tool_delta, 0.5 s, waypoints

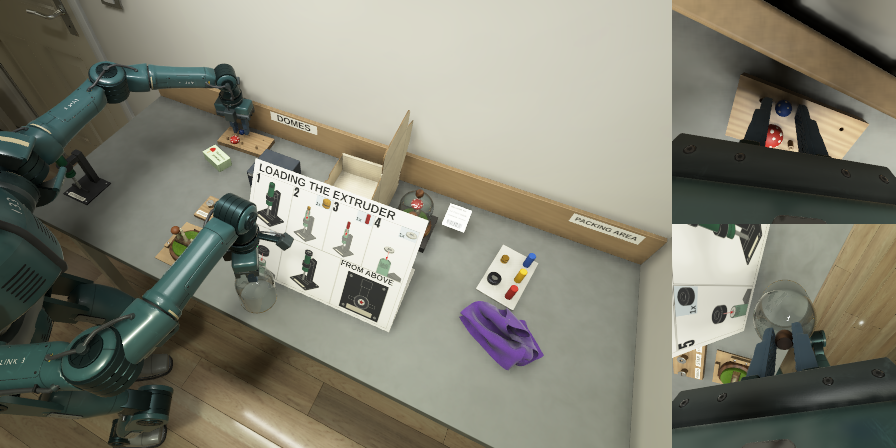R -182 783 452, -2 100 1, 14 1 -99, 20. L -313 908 1067, 3 100 8, 97 -1 -25, 29. Base. Camera 939, 0 80 60, 100 0 0

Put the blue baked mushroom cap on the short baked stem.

R500500499500500500480 L500500501500500500472 B500500500
